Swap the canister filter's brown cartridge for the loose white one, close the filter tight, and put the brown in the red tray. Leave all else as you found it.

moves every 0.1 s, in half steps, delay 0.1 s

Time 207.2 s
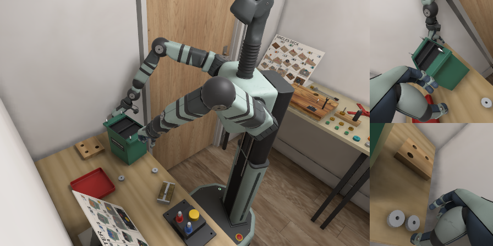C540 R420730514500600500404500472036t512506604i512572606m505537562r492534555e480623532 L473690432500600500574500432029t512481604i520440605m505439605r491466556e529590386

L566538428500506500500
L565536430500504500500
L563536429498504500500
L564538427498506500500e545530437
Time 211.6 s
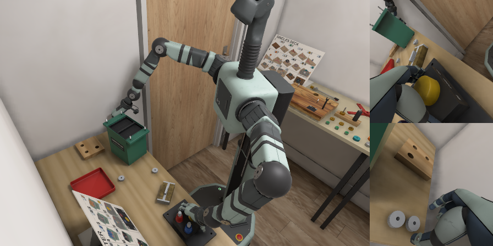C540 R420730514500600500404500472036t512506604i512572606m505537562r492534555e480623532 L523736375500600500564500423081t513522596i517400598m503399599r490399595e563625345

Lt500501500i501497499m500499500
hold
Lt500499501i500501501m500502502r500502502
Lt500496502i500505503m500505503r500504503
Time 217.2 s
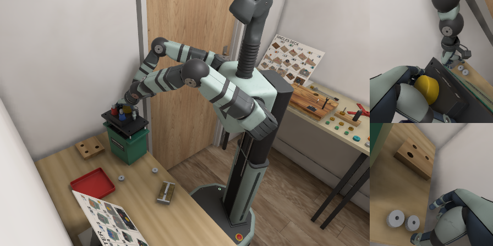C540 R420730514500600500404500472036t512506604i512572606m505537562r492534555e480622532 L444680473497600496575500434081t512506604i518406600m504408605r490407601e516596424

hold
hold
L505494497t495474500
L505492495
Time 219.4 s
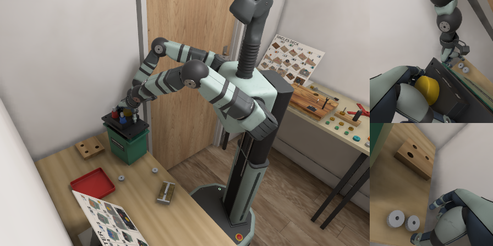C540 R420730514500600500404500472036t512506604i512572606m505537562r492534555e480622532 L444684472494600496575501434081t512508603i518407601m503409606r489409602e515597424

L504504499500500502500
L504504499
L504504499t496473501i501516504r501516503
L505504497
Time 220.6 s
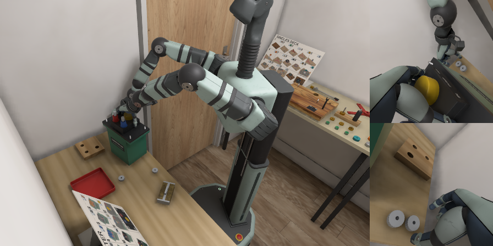C540 R420730514500600500404500472036t512506604i512572606m505537562r492534555e480622532 L444690472494600495575502434081t513508603i518407601m503409606r490409602e513600424

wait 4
Lt496475501i501514504r501513503
L503498497t498488502i501507502m500509501r501507502
Lt500501500i500500501m500499500r500500501
Li500499500r500499500
Lt499500500m500500499
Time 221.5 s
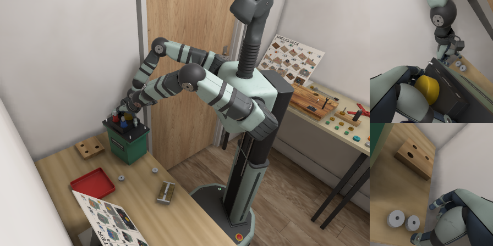C540 R420730514500600500404500472036t512506604i512572606m505537562r492534555e480622532 L444690472494600495575502434081t514512603i517404600m504407605r490407602e513600424

Li500501499m500500499r500500499
Lt499499501i500500499m500499499r500499499
Lt499503500i500495496m500494497r500495496
Lt499509495i500487491m500491493r500493495
Lt498509495i500488492m500493495
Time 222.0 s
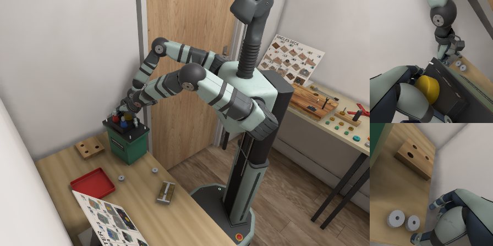C540 R420730514500600500404500472036t512506604i512572606m505537562r492534555e480622532 L444689472493600495575502434081t513515601i518402597m504404603r490404599e513600425

Lt499507495i500493496m500498498r500498498
Lt500502498i500499500m500501501
Lt501499500i500502502m500502501
Lt501498501i500502502
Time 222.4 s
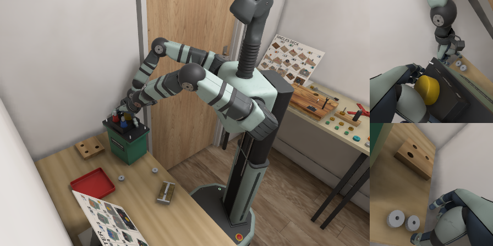C540 R420730514500600500404500471036t512506604i512572606m505537562r492534555e480622532 L444690472493600495575502434081t512521597i518393592m504401600r490401596e513600425

Lt501498501i500502502
Lt501499501i500503502
Li500503502
Li500503502
Lt499500500i500503502
Li500503502
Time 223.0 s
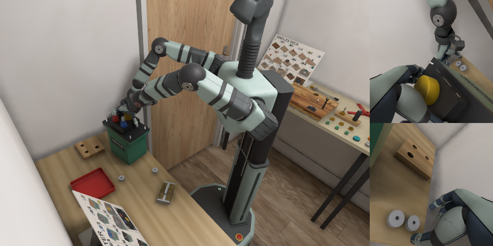C540 R420730514500600500404500472036t512506604i512572606m505537562r492534555e480622532 L444690472493600495575502434081t514520599i517397595m504401600r490401596e513600424

Li500503502
Li500503502
Li500502502
L502486499502500499500
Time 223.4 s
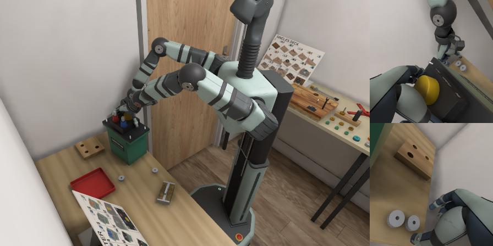C540 R420730514500600500404500472036t512506604i512572606m505537562r492534555e480622532 L444690472493600495575502434081t512520598i517401598m504401600r490401596e513600424

L502468499503500497500
L502450499503500495500
L502440499506500493500
L503442497506500493500
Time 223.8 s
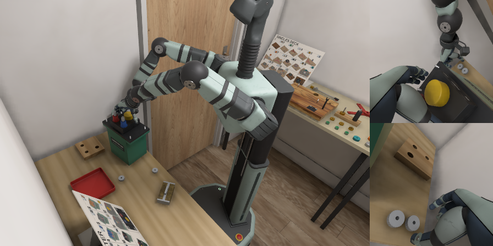C540 R420730514500600500404500472036t512506604i512572606m505537562r492534555e480622532 L444682472497600498575501434081t512520598i517402599m504401600r490401596e515597423

L503452497503500495500
L502468499
L502484499
hold
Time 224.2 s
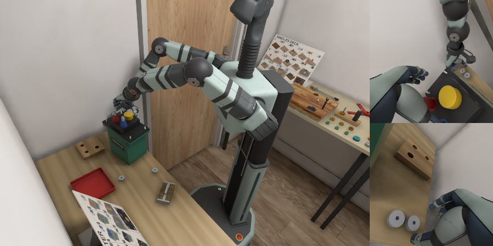C540 R420730514500600500404500471036t512506604i512572606m505537562r492534555e480622532 L444673472500600500576500434081t512520598i517402599m504401600r490401596e517593421

hold
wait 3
L505500497
hold
hold
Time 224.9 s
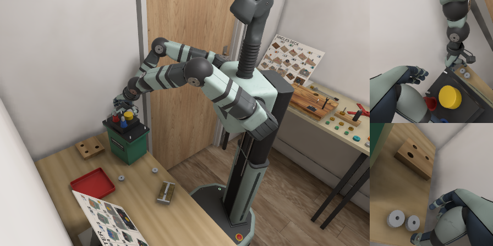C540 R420730514500600500404500472036t512506604i512572606m505537562r492534555e480622532 L444673472500600500576500434081t512520598i517402599m504401600r490401596e517593421

hold
Li500501500m500502500
Lt500498501i498503502m500519502r500509503
Lt500495503i497506503m500547491r500539501
Lt501492504i496508504m501554474r501559482
Lt500492504m502541463r502554461
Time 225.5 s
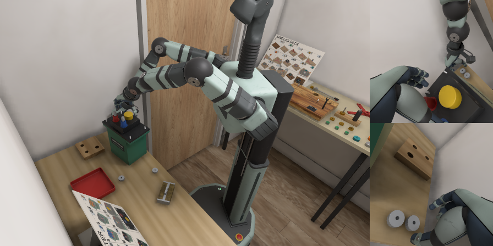C540 R420730514500600500404500472036t512506604i512572606m505537562r492534555e480622532 L444673472500600500576500434081t512517600i515406601m503434598r489425600e517593421

Li498504502m502519471r502529460
Lm501506485r501508475
hold
Ri500501500 Li500503501m500501498r500500496
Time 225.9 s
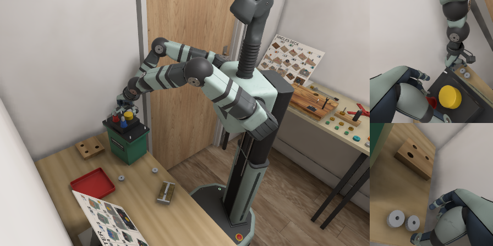C540 R420730514500600500404500472036t512506604i512572606m505537562r492534555e480622532 L444673472500600500576500434061t512511603i513411604m505463564r491466558e517593421

Rt500504500i500497500 L510492492502498500500t500497501i500509502
Rt500505500i500496500 L521484481502494500500t500493501i500512501
L538476462500490500500t500490501i500513501
Rt500501500i500500499 L557474444500484500500t500489500i500511500
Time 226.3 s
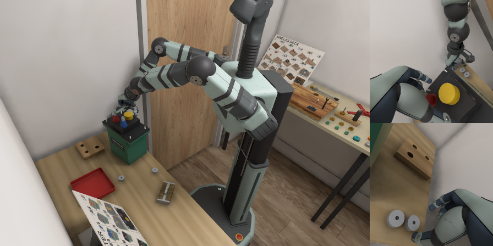C540 R420730514500600500404500472031t512510605i512569606m505537562r492534555e480622532 L447671469500600501578501437051t512506604i513421605m505464563r491466555e519591419

Rt500505500i500495500r500500499 L570482433500482498500t500489500i500510500
Rt500501500i500498500r500501500 L576492426500482500500t500489500i500504500
Rt500502500i500497500 L577502424500480500500t500494500i500504500
Rt500499500i500501500r500500501 L576510426499478498500t500496500
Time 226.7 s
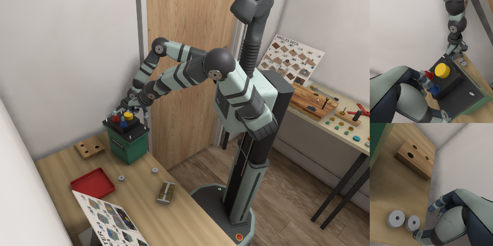C540 R420730514500600500404500471026t513513605i512566605m505537562r492534555e480622532 L462668454499600501586501448033t512493605i513431605m505464563r491466555e530580410

Ri500501500 L560536441498478500500t500497500
L538570464500478500500t500501500
L521594481500480498500t501488499i501513498m500500498r500500499
L513604489500480500500t500499500i500501500m500500499r500499500
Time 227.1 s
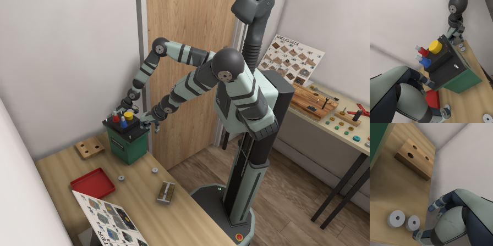C540 R420730514500600500404500472027t512512605i512567605m505537562r492534556e480623532 L473679443500600501593501464029t512490605i513433605m505464563r491466555e535578405

L510604492500480500500t500493499i500505499
L512604493500480500500t500503500i500493501m500500501r500500501
L513602491500480500500i500496500e432576524
L513602491500480500500e437584521
